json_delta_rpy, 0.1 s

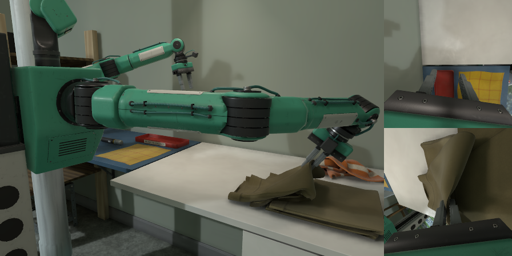R 513 -680 119, -11 53 -84, 15 -83 -54, 9. L 713 -7 336, 9 -22 -97, -99 5 -10, 50. Base. Camera -281 -897 383, 74 64 -19, 65 -76 0

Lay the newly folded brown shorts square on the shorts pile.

{"right": {"position": {"x": 0.3, "y": -2.5, "z": 0.1}, "rotation": {"roll": -0.5, "pitch": -0.1, "yaw": 0.0}, "grip": 0.05}}
